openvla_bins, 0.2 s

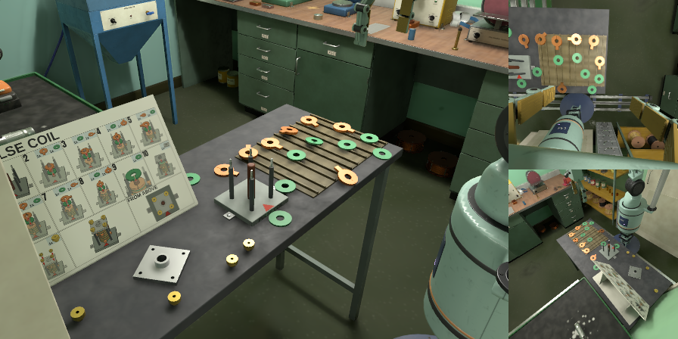R 350 -360 1173, 0 83 56, 77 -36 53, 176. Base. Camera 693, 0 -83 -55

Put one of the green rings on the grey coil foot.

128 128 128 128 128 128 255 132 176 132
